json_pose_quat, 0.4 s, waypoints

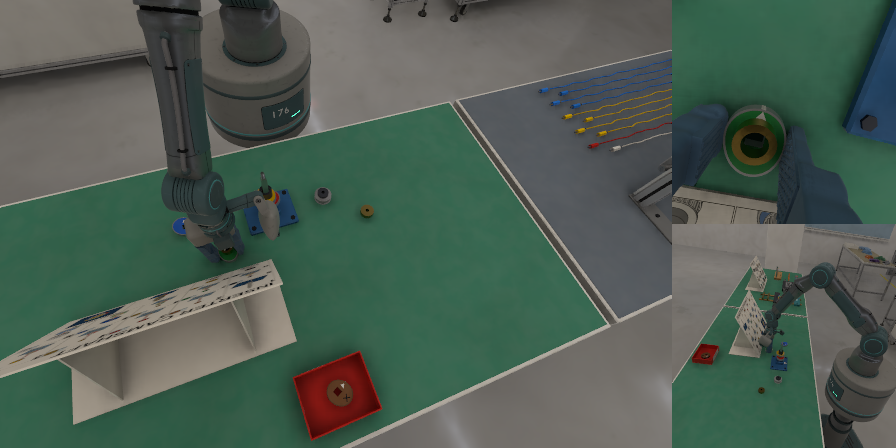R 466 -341 13, 2 9 -100, 30 95 10, 42. Base. Camera 828 -401 746, -33 34 -88, 62 78 7
{"arm": {"position": [0.466, -0.341, 0.013], "rotation": [0.004, 0.152, 0.987, 0.048], "gripper": 0.042}, "base": [0.000, 0.000, 0.000]}

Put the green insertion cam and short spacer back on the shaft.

{"arm": {"position": [0.466, -0.341, 0.051], "gripper": 0.032}}
